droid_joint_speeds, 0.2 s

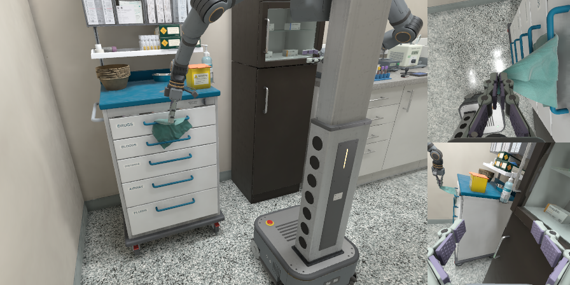R joints -23 44 97 138 -59 56, 416 -211 1117, 43 90 -7, 88 -40 26, 106. L joints -40 68 85 54 -46 88, 263 601 913, 4 23 -97, 99 -13 1, 3. Torso joints 939. Camera -858 805 1297, 86 -31 -41, -35 -94 -3

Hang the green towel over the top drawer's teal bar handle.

[0.01, -0.01, -0.01, -0.01, 0.00, 0.01, 0.00, 0.30, -0.59, -0.37, -0.39, 0.31, -0.31, 0.96, 0.000]
